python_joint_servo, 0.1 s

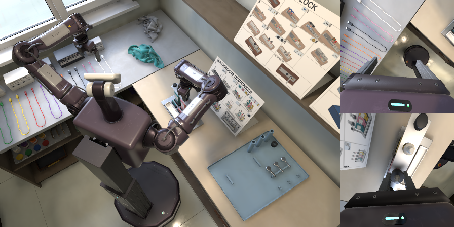R joints 107 21 -123 90 -64 15 -107, 515 -107 941, 0 0 -100, -100 9 0, 34. L joints -1 136 1 104 -75 44 111, 399 444 1180, 0 0 -100, 0 -100 0, 110. Torso joints 768. Base. Camera -271 -475 2190, 44 28 -86, 44 -89 -6
right.servo_j([1.864, 0.367, -2.142, 1.570, -1.109, 0.269, -1.864])
right.gripper.move(0.034)
left.servo_j([-0.021, 2.366, 0.022, 1.822, -1.312, 0.762, 1.945])
left.gripper.move(0.110)
torso.move(0.768)
base.move(0.000, 0.000, 0.000)

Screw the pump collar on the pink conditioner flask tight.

right.servo_j([1.809, 0.391, -2.059, 1.549, -1.181, 0.226, -1.440])
right.gripper.move(0.000)
